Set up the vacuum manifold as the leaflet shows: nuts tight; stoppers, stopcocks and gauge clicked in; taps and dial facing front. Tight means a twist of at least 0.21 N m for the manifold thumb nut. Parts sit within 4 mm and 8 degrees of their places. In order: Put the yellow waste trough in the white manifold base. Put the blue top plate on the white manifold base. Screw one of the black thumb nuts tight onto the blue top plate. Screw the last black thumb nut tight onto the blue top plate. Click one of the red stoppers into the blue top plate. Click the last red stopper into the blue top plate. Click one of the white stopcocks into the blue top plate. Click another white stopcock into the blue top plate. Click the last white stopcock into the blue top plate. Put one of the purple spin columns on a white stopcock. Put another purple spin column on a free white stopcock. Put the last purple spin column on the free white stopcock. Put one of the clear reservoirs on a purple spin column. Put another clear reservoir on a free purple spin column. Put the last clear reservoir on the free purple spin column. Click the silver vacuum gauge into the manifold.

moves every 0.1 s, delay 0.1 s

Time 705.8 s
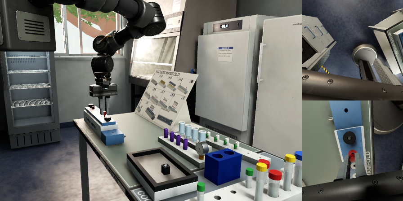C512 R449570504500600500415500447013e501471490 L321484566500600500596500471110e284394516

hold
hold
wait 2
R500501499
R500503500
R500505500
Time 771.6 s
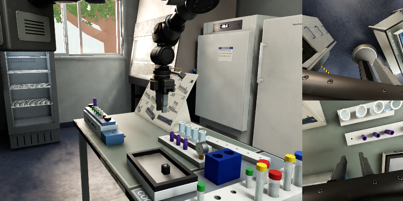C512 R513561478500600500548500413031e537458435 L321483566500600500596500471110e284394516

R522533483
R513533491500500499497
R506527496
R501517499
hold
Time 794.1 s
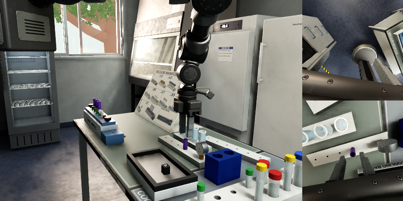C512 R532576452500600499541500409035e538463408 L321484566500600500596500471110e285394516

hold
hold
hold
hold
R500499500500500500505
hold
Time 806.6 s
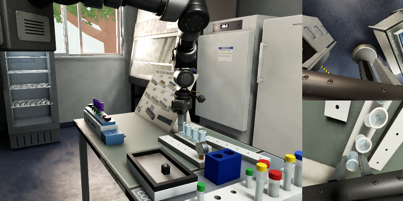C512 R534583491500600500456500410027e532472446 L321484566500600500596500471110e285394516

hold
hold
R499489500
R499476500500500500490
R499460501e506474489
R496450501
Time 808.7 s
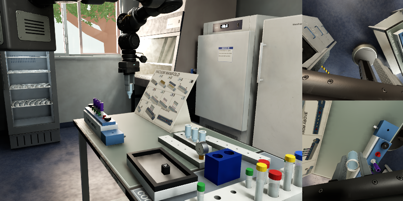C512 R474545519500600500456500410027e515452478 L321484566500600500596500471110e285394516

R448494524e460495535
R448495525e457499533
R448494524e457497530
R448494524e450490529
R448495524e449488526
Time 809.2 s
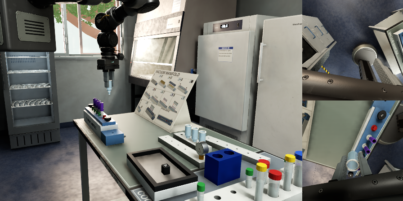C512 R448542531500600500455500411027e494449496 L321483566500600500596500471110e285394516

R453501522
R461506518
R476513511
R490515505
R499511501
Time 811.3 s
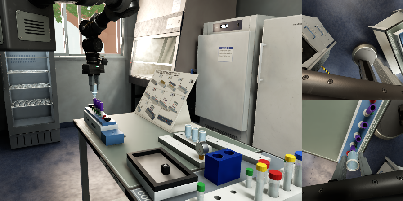C512 R431549539500600500455500411028e474453506 L321484566500600500596500471110e285394516

R500505500
R500508500
R500509500
R500507500
R500505500
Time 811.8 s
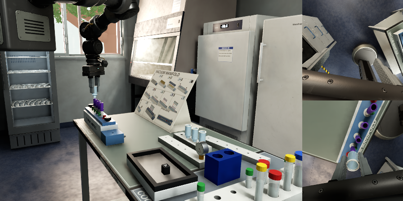C512 R431552539500600500455500411028e474455506 L320484566500600500596500471110e285394516

hold
hold
R500500500
hold
hold
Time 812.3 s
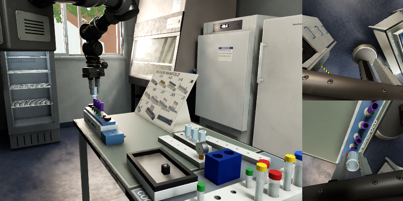C512 R431553539500600500455500411028e474456506 L320484566500600500596500471110e285394516

R500500500500500500515
R500500500500500500514
hold
hold
R500498499
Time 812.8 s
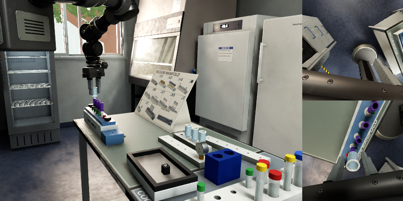C512 R431553539500600500455500411042e473456506 L320484566500600500596500471110e285394516

R500489499
R501478499
R508467497
R516463491e521471490
R530475483500501500500e531477485
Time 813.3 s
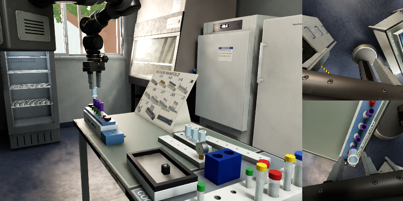C512 R433544539500600500455500411042e476451505 L320484566500600500596500471110e285394516

R543494476
R551508473
R551511473500501501500
R551512472
R550511472499501500500
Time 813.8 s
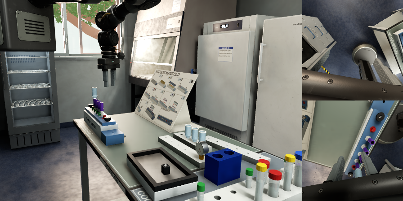C512 R454542527500600501454500411042e495446495 L321484566500600500596500471110e285394516

R550510472499501499500e538503468
R551510472e537502465
R551511472500501500500e536503462
R551511472500501500504
R551511472500501500500
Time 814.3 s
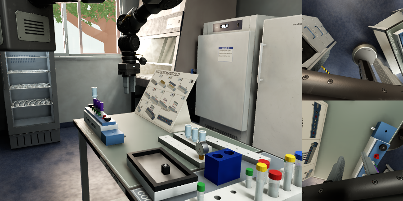C512 R479548513500600500452500412042e515449478 L320484566500600500596500471110e285394516

R551511472500501500500
R550510473500501500497
R550510473e521504460
R551511472500501499500e519507459
R551511472e518512456
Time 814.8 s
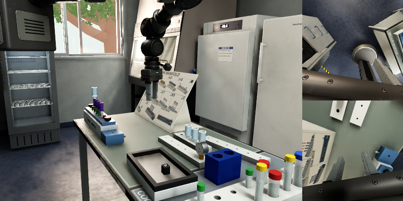C512 R504553500500600500451500413043e529452457 L321483566500600500596500471110e285394516

R551511472500501500500
R551511472500501500500
R550512473
R547515474500501499504
R538522479
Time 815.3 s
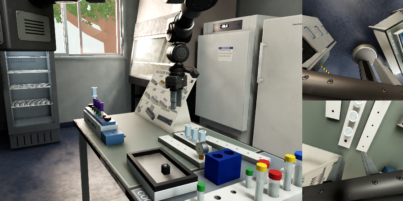C512 R529559486500600500450500413043e536456437 L321483566500600500596500471110e285394516

R527530485500501500500
R515530492
R506523497500501500497
R501513500
R499504500500500499500
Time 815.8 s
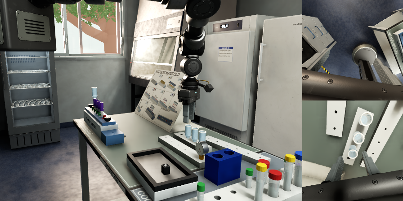C512 R539571481499600500449499414047e537462433 L321484566500600500596500471110e285394516

R499500500500500499496
hold
hold
hold
hold
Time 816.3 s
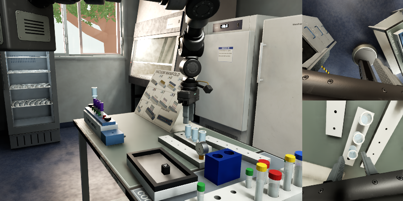C512 R539572481500600500449500414042e537463434 L321484566500600500596500471110e285394516

hold
R500507500500500500505
R500515500
R500521499
R501521500
R500519500
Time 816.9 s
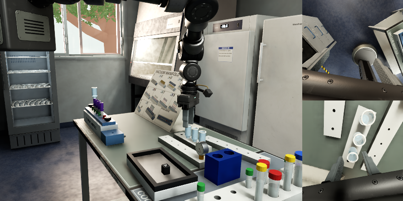C512 R539577481500600499449500414047e536466436 L320484566500600500596500471110e285394516

R500515500
R499509499
hold
R500501500501500500503
R500500500501500500472
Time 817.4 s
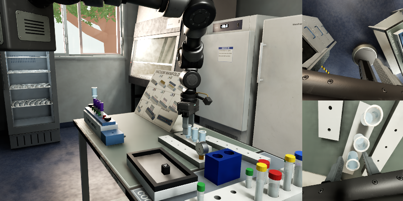C512 R539583481500600500449500414047e535469438 L321484566500600500596500471110e285394516

hold
hold
hold
hold
hold
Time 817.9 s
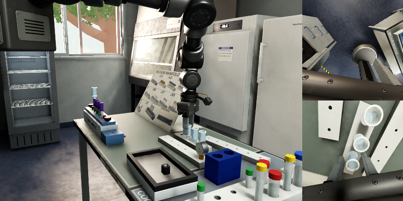C512 R539583481500600500449500414034e535469437 L321484566500600500596500471110e285394516

hold
hold
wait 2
R500489500
R500476500
R499459500
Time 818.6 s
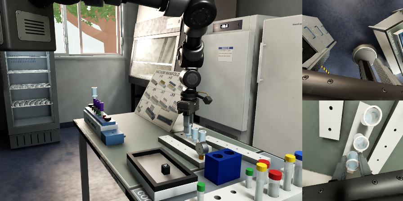C512 R539581481500600500449500414027e535469437 L321484566500600500596500471110e285394516

R495450501
R488446506
R479449510
R469458516
R459466520
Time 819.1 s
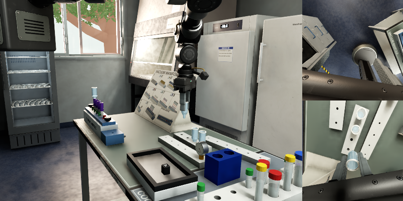C512 R533557483500600501449501414027e537459430 L321483566500600500596500471110e285394516

R453478523e494488530 Le501500500
R449487525
R448492525
R447494525
R447495525
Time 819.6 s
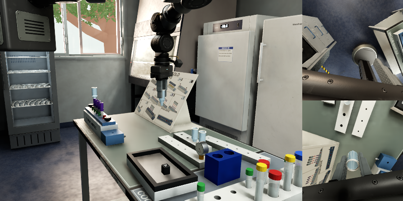C512 R510548495501600500449501414027e534454444 L320484566500600500596500471110e285394516

R447495525e481496545
R448494525e477495546
R447494525e474495546
R447494525
R447494525e467492545
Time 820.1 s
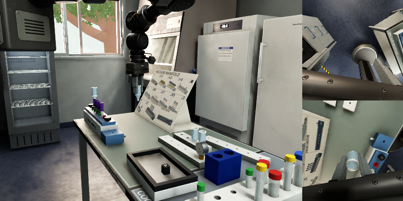C512 R484546507500600500449500414027e524452466 L321484566500600500596500471110e285394516

R448494525e461488545
R449495525e461489541
R448494525e459493538
R447494525
R447494525
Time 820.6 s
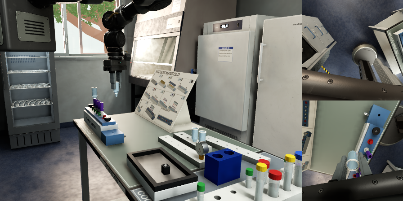C512 R458543520500600500449500414027e506448487 L320484566500600500596500471110e285394516

R448496525
R454501522
R461507518
R476513511
R489515505
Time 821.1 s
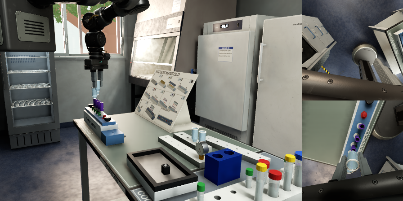C512 R436543531500600500449500414027e485450501 L320484566500600500596500471110e285394516

R499511501
hold
hold
hold
hold
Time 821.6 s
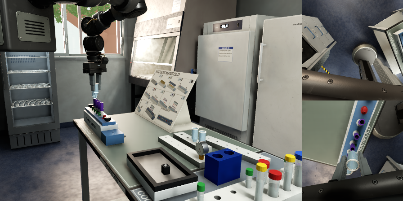C512 R435547531500600500449500414027e482453503 L321483566500600500596500471110e285394516

R502503499500500500509
R504506498
hold
R502502499500500500509
R500500499500500500509
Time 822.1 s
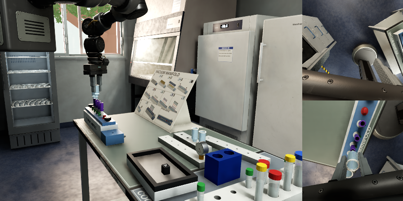C512 R436549531500600500449500414028e483455502 L321484566500600500596500471110e285394516

R500500500500500500509
R500499500500500500509
R500499500500500500509
hold
R500500500500500500509
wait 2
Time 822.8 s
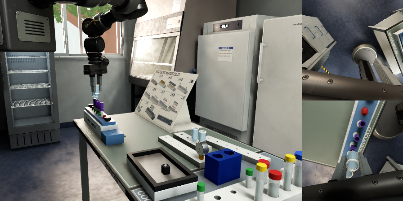C512 R436549531500600500449500414028e483454502 L321484566500600500596500471110e285394516

hold
R500501499
R500504499e500499501
R500507500
R500508500
R500508500
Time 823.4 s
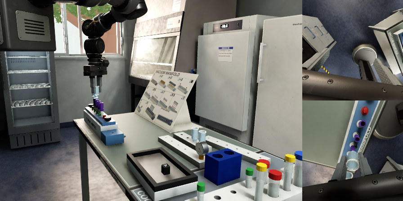C512 R435550531500600500449500414028e482455503 L321484566500600500596500471110e285394516

R500507500
hold
R500502499
hold
hold
hold
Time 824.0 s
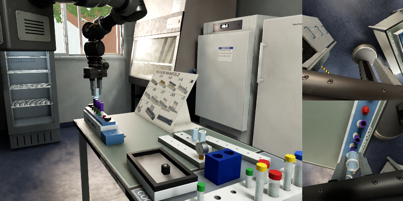C512 R435553530500600500449500414028e482457503 L320484566500600500596500471110e285394516

R501500500500500500515
R501500500500500500513
hold
hold
R500493500
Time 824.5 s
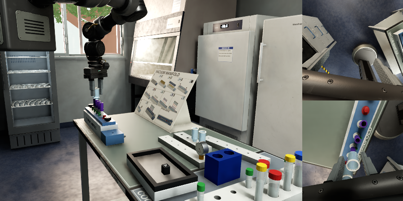C512 R436553531500600500449500414041e482457503 L320484566500600500596500471110e285394516

R500482500
R504470498
R512463493e512467492
R525469486e523463485
R538487478500501500500e534479479
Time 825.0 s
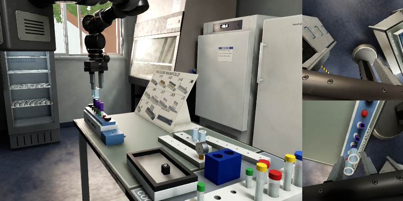C512 R437543530500600500449500414041e485449501 L320484566500600500596500471110e285394516

R547504473499502500504e543498474
R552511472e545504470
R553511472
R551511472500501500497
R550510471
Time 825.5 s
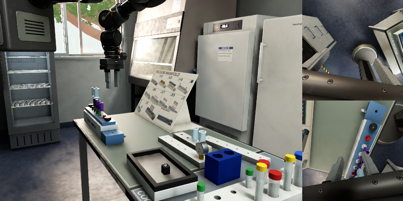C512 R459543517500600500447500415045e504445488 L321484566500600500596500471110e285394516

R550511471500501500500
R551511471500501500500e534506458
R552511472e532503456
R552510472499501500500
R551510472499502500500
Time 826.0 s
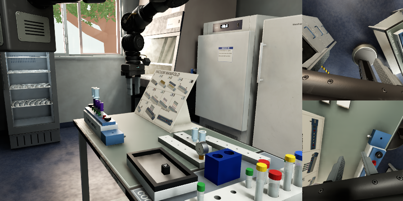C512 R484548504500600500446500416042e523448467 L320484566500600500596500471110e285394516

R551511471500502500504
R551511471e522513449
R551511472500501499500e518513452
R551511472500501499497
R550511472
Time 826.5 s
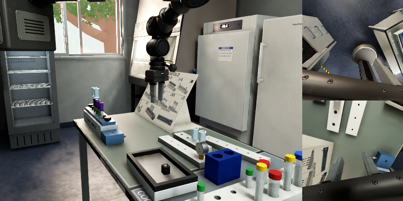C512 R510553490500600500444500417046e534453443 L321483566500600500596500471110e285394516

R550510472500501500500
R550511472500502500500
R549513472
R543519476500501499500
R533528482
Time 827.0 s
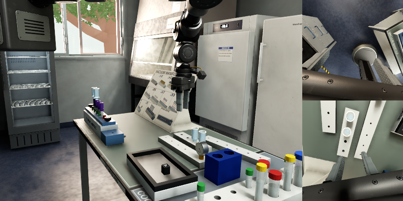C512 R534559476499600500442500418043e538457424 L320484566500600500596500471110e285394516

R520530490500501499504e499516498
R509526496
R503517499
R500508500500500500497
hold
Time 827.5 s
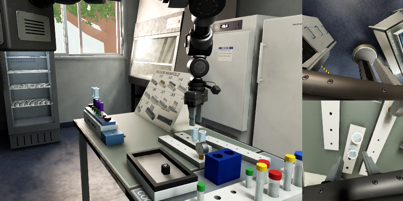C512 R544571471500600500441500419047e538463423 L321484566500600500596500471110e285394516

hold
R500500500500500500509
hold
hold
R499499500500500500497
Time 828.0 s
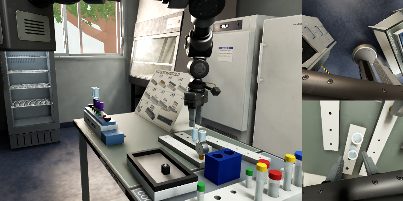C512 R544572471500600500441499419046e538463424 L321484566500600500596500471110e285394516

hold
hold
R500500500
R500504500
R500511500
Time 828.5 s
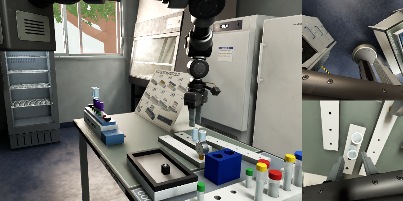C512 R544572471500600500441500419043e538463424 L321484566500600500596500471110e285394516

R500518500
R500521500501500500504
R500521500
R500518500
R499513500
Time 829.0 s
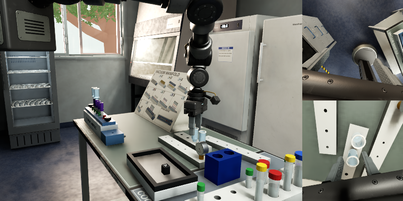C512 R544581471500600500441500419047e537467427 L321484566500600500596500471110e285394516

R500506500500500499497
hold
R500499500
R499499500500500500475
hold
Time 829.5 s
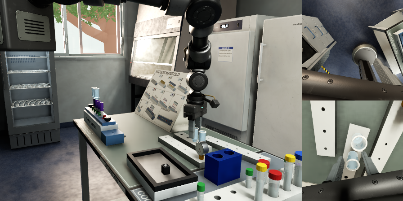C512 R544583471500600500441500419037e537469428 L320484566500600500596500471110e285394516

R500500500
hold
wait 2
R500489500
R500476500
R499459501
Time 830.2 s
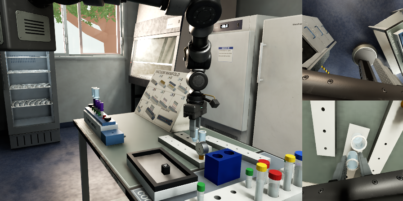C512 R544582471500600500441500419027e537469428 L321484566500600500596500471110e285394516

R495450502e504477484
R488446505e503478487
R479449509e502481494
R468457515
R460468520499499501500
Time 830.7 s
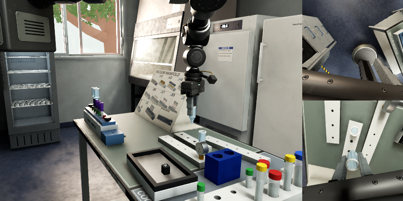C512 R539559473501600501441501419027e538459420 L320483566500600500596500471110e285394516

R452479524
R449487526
R447493526
R448494525e491494543
R447495526500499500500
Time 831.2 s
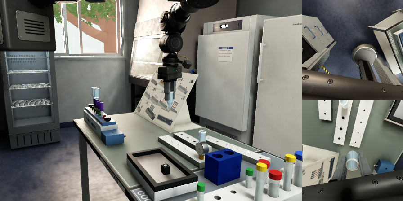C512 R517549484500600500442500418027e537456433 L321484566500600500596500471110e285394516

R447494526
R446495526
R448494525
R448494525e474489551
R448494525e469484552
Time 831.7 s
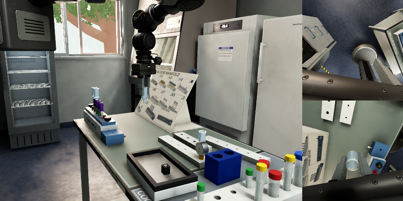C512 R491546497501600500443500418027e529454457 L320484566500600500596500471110e285394516

R448494526500499500500e465487551
R448494526e465495546
R448495526e463497543
R448495525e459497541
R448494525e458497538
